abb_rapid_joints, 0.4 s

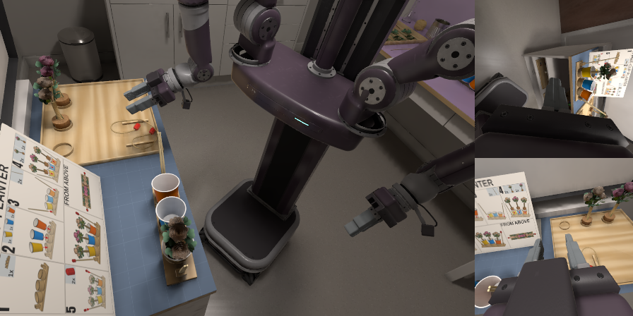R joints 18 5 73 111 13 -72 -2, 387 -343 230, 75 -47 -46, -49 -87 7, 46. L joints 78 34 35 127 91 44 49, 246 327 180, 64 -31 -70, 45 -59 67, 0. Torso joints 766. Base. Camera 729 242 762, -58 -34 -75, -64 76 15
T_ROB_R: MoveAbsJ [17.9,5.1,73.1,111.2,12.9,-71.7,-2.4], vmax, fine, tool0;
T_ROB_R: g_MoveTo 45.6;
T_ROB_L: MoveAbsJ [78.3,33.6,34.9,126.6,91.0,43.6,49.3], vmax, fine, tool0;
T_ROB_L: g_MoveTo 0.0;
Set_torso [766.5];
Set_base [0.0,0.0,0.0];

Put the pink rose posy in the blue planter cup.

T_ROB_R: MoveAbsJ [47.9,14.0,70.3,99.7,-16.4,-66.2,-5.0], vmax, fine, tool0;
T_ROB_L: MoveAbsJ [78.2,33.5,35.0,126.6,91.2,43.5,49.1], vmax, fine, tool0;
